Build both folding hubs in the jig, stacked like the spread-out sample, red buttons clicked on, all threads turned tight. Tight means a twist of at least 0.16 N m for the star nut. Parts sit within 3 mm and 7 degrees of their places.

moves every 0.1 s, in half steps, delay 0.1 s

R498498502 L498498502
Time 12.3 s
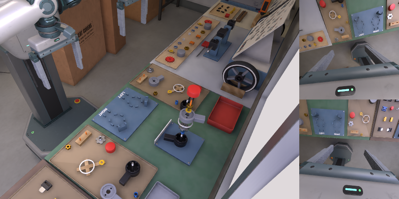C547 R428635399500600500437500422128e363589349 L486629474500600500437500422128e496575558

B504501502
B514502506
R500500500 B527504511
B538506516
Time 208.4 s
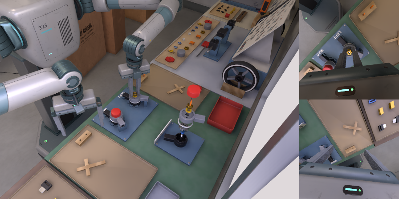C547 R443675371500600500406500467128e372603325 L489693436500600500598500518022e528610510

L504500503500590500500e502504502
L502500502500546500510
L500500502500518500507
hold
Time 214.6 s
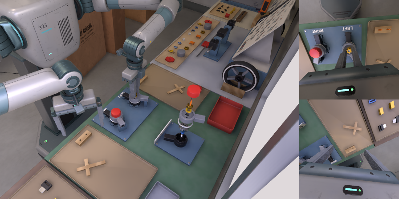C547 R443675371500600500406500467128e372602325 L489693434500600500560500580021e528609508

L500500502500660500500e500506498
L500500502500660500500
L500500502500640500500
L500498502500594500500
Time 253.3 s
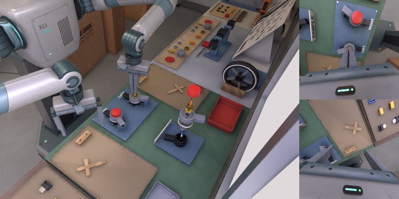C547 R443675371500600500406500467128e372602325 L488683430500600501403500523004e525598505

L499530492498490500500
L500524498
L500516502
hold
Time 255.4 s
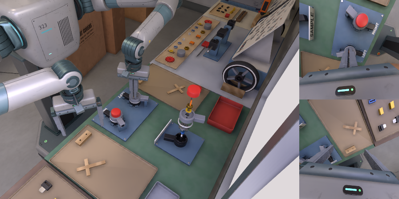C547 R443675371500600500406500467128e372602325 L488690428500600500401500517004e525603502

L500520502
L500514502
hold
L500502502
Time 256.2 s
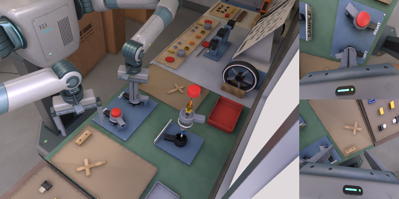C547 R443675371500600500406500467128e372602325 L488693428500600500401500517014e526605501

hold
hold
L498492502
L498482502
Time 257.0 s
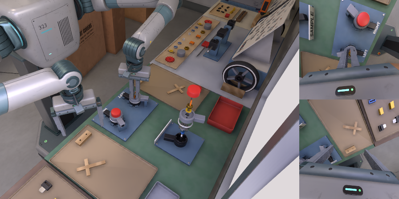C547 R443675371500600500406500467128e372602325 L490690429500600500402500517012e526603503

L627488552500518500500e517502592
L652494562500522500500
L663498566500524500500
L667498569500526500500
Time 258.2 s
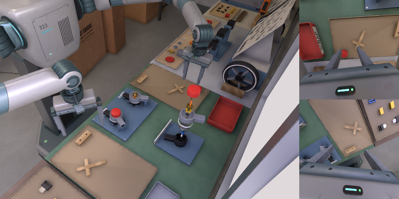C547 R443675371500600500406500467128e372603325 L561688456499600500414499552063e530609534

L561554525e502532488
L532558514
L513550504
L504534503
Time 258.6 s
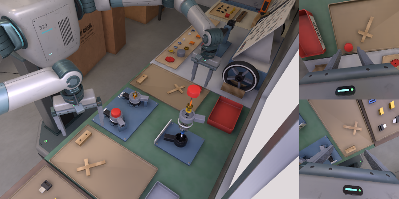C547 R443675372500600500406500467128e372602325 L571696460499600500417499556063e530613533

L500518500
hold
hold
hold
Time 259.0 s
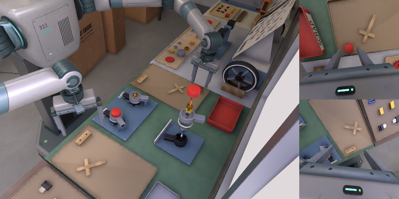C547 R443675372500600500406500467128e372602325 L572699460500600500417499556063e530616533

hold
hold
L498498502
hold
hold
L496498501
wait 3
L498502500498500500492
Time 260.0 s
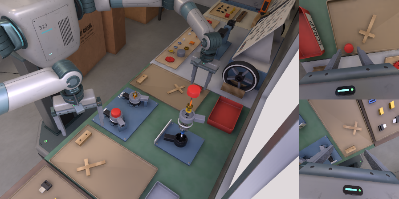C547 R443675372500600500406500467128e372603325 L571699460500600500417500556063e530616533

L498506500
L496516499
L496524499
L498528500
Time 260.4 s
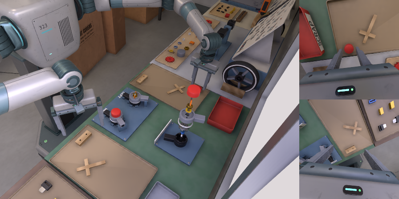C547 R443675372500600500406500467128e372603325 L571701460500600500417500556055e530616533

L498528500
L498520500
L498512502
hold
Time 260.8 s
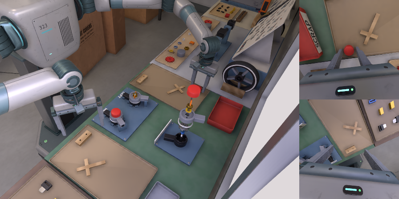C547 R443675371500600500406500467128e372603325 L571705460500600500417500556055e530619533

hold
L498498502500500498460
L498498502500500498460
L498498502500500500460
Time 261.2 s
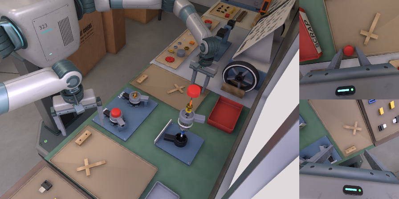C547 R443675372500600500406500467128e372603325 L571706460500600500417500556042e530619533

L500498502500500500490
L500498500500500500490
L498498500500502500490
hold
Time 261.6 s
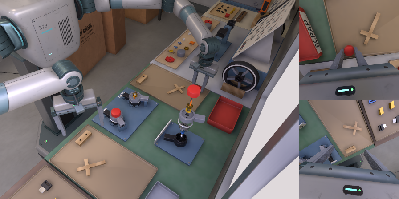C547 R443675372500600500406500467128e372603325 L571706460500600500417500556042e530619533

hold
L498498502
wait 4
L498484502
L498466502
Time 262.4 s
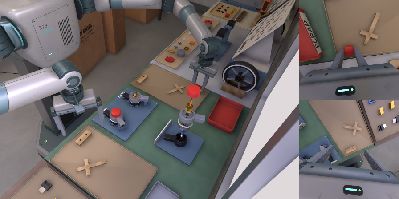C547 R443675371500600500406500467128e372603325 L571706460500600500418500557042e530619533

L498430500e498464498
L494398499e499448496
L477388494e495442503
L449396487502502500500e496448501
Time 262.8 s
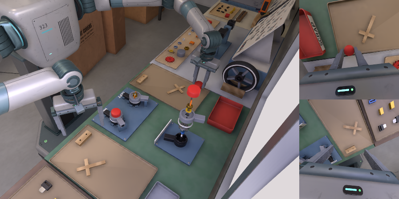C547 R443675371500600500406500467128e372602325 L570693459500600499418500557042e530612534

L409428474502504500500e495462505
L375456460500508500500e496468501
L348480454500510500500
L332492449500510502500
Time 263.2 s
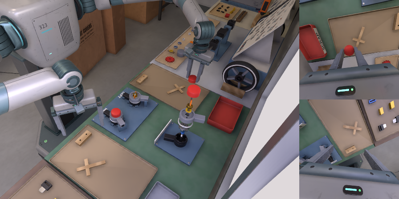C547 R443675372500600500406500467128e372602325 L557684455501600500419501559042e529607535

L324498448500510502500
L323498445500510502500e500486453
L323498445500512502500e498484439
L323498445500512502500e497482424
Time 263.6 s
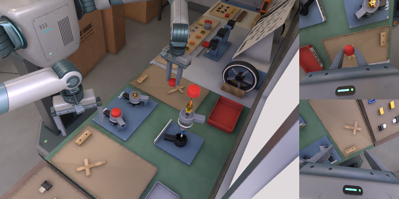C547 R443675371500600500406500467128e372602325 L531684447501600500422501563042e529605533

L324500448500510502500e494486414
L332500449500510502500e493490410
L351504456500508502500e491492411
L374508464499508504500e489498419
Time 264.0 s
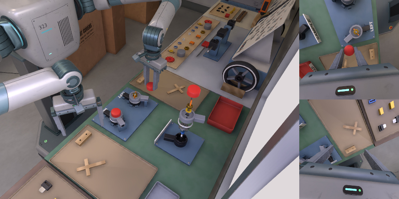C547 R443675371500600500406500467128e372602325 L502684438501600500427501568042e528601517

L407514474
L436518483500504502500
L465516492
L482512497
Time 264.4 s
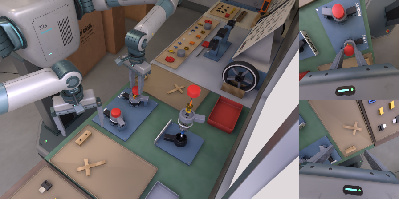C547 R443675371500600500406500467128e372602325 L490686435500600500428500570042e527601510

hold
hold
L498500502
hold
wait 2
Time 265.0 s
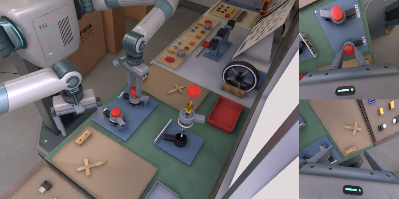C547 R443675371500600500406500467128e372602325 L489687434500600500428500570042e527602508

hold
hold
hold
L502498502
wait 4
L500500502
L502502502
L502506502
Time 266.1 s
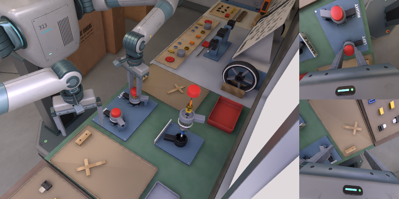C547 R443675371500600500406500467128e372602325 L489688434500600500428500570042e527602508

L500512502
L500520502
L498528502
L500526502
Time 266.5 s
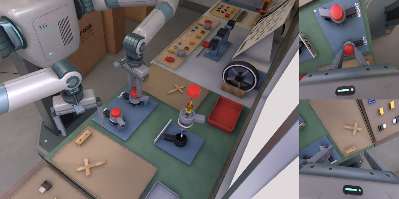C547 R443675371500600500406500467128e372602325 L489690434500600500428500570042e527603508

L500518502
hold
hold
hold
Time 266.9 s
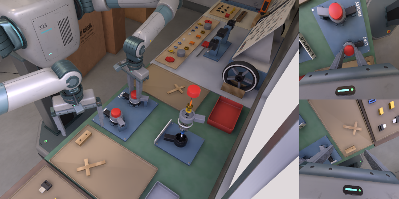C547 R443675371500600500406500467128e372602325 L489692434500600500428500570042e527605507

hold
L500508502
L500514502
L499518504
L501522504
L501524504
L502520502
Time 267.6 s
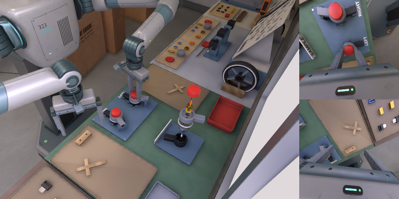C547 R443675371500600500406500467128e372602325 L489693434500600500428501570042e527606507

L502510502
L502500502
L502494502
L502490502
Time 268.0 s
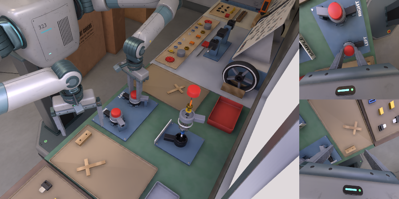C547 R443675371500600500406500467128e372603325 L489693434500600500429500570042e527606507

L502486502
L502484502
hold
hold
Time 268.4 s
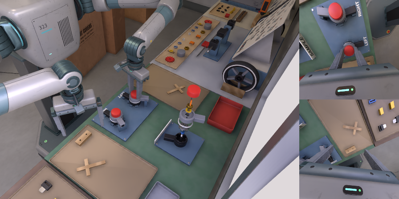C547 R443675371500600500406500467128e372602325 L489692434499600500429500570042e527606508

hold
hold
L500502502
L500506502
L500508502
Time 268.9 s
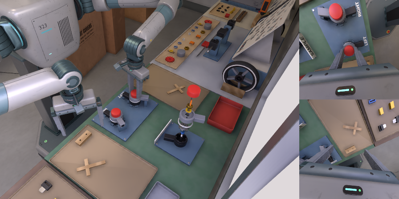C547 R443675371500600500406500467128e372602325 L489692434499600500429500570042e527605508

L502504502500500500510
L502500502500500500509
hold
hold
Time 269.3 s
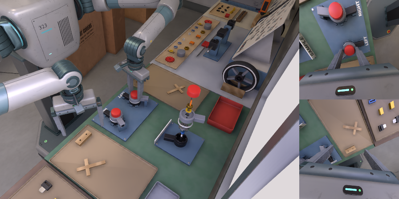C547 R443675371500600500406500467128e372602325 L489693434500600500429500570051e527606508

L497496504
L497484504
L499466504e496476501
L504432513
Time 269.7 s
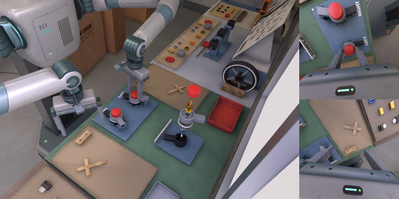C547 R443675371500600500406500467128e372602325 L489692434500600500429500570051e527606508

L513404529
L534404565
L556424601
L574456634e505488663
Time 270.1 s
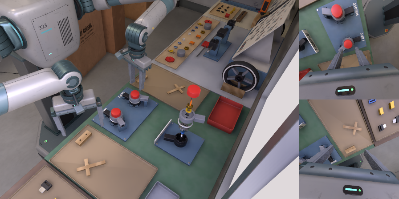C547 R443675371500600500406500467128e372602325 L492679439500600500429500570051e527598513

L584478652500500500540
L580490648500500500540
L569496629502500500540
L549498594502500500539
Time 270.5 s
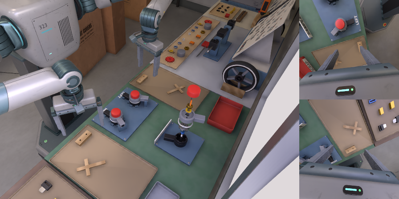C547 R443675372500600500406500467128e372602325 L505675461500600499429501570099e527598540

L530500560
L515500531
hold
hold
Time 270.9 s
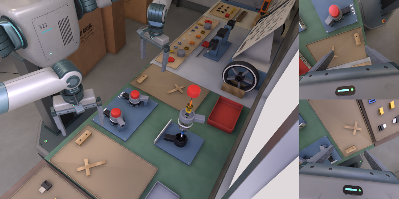C547 R443675372500600500406500467128e372602325 L510675471499600500428500570128e525601554

hold
hold
hold
hold
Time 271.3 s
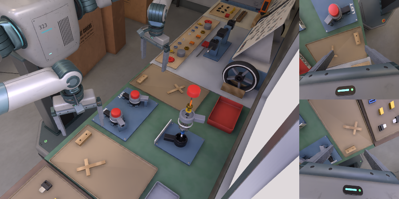C547 R443675371500600500406500467128e372602325 L511675471500600500428500570128e525601555

L498498500
hold
L496498499
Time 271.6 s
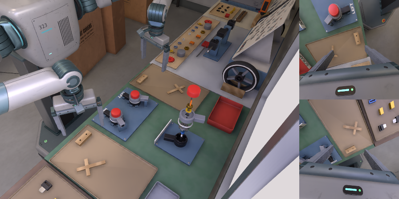C547 R443675372500600500406500467128e372602325 L511675471500600500428500570128e525601555

hold
hold
hold
hold
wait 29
done
